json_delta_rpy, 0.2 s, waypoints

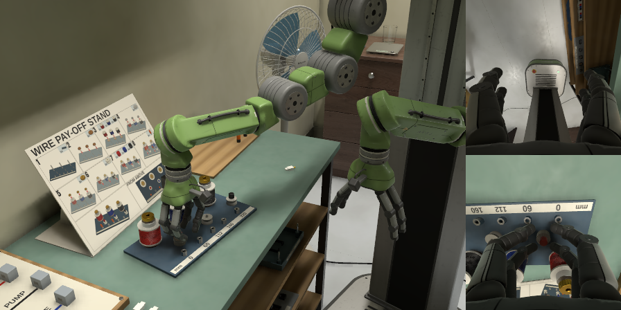R 620 -322 57, -1 0 -100, 99 11 -1, 23, tips 18 -20 146, 18 19 146, -18 18 147, -18 -18 147. L 388 35 125, 0 0 -100, 0 -100 0, 126, tips 18 74 147, 18 -74 147, -18 -74 147, -18 74 147. Base. Camera 1255 439 748, -65 -61 -45, -67 74 -3

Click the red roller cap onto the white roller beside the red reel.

{"right": {"position": {"x": -0.6, "y": 0.3, "z": 0.7}, "rotation": {"roll": 0.1, "pitch": -0.1, "yaw": 0.0}, "grip": 0.21, "thumb": {"thumb_x": 0.0, "thumb_y": -1.1, "thumb_z": 0.0}, "index": {"index_x": 0.0, "index_y": 1.9, "index_z": 0.0}, "middle": {"middle_x": 0.0, "middle_y": 2.0, "middle_z": 0.1}, "ring": {"ring_x": 0.0, "ring_y": -1.9, "ring_z": 0.1}}, "left": {"position": {"x": -0.9, "y": 0.2, "z": 0.3}, "rotation": {"roll": 0.0, "pitch": -0.1, "yaw": 0.0}}, "base": {"forward": -0.1, "left": 0.0, "turn_left": 0.0}}
